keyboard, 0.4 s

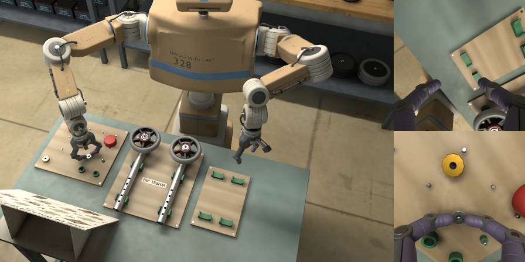R -422 1336 847, 0 100 0, 88 0 47, 15, tips 0 -17 131, 0 15 132. L 191 1172 753, 0 100 0, -73 0 -68, 57, tips 0 37 146, 0 -36 147. Base. Camera 1344, 1 81 59, 100 -1 0

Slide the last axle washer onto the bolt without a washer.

R> d1 r23 w1 x15 thumb 0 4 -1 index 0 -3 -3
